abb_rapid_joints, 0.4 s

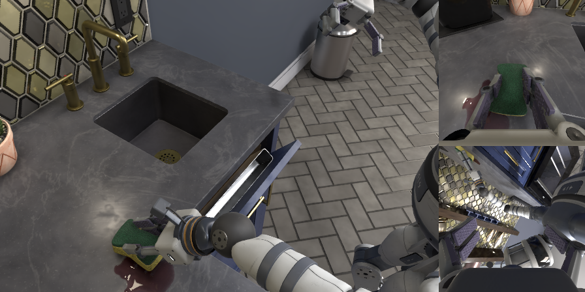R joints 145 72 75 106 -6 -72 88, 300 -147 1148, -16 95 -27, -85 -27 -45, 120. L joints -45 120 -126 92 72 33 40, 611 351 949, 81 -7 -58, -9 -100 0, 39. Torso joints 416. Camera 352 670 1593, 21 -67 -72, -95 -31 1
T_ROB_R: MoveAbsJ [144.9,72.2,74.6,106.2,-5.8,-71.8,87.9], vmax, fine, tool0;
T_ROB_R: g_MoveTo 119.9;
T_ROB_L: MoveAbsJ [-44.6,119.6,-125.7,92.3,72.2,32.9,40.5], vmax, fine, tool0;
T_ROB_L: g_MoveTo 39.2;
Set_torso [415.5];

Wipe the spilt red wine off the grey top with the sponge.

T_ROB_R: MoveAbsJ [142.0,72.4,78.2,106.4,-6.7,-71.7,61.5], vmax, fine, tool0;
T_ROB_R: g_MoveTo 120.0;
T_ROB_L: MoveAbsJ [-46.7,116.0,-124.1,81.7,89.8,30.6,16.3], vmax, fine, tool0;
T_ROB_L: g_MoveTo 37.6;
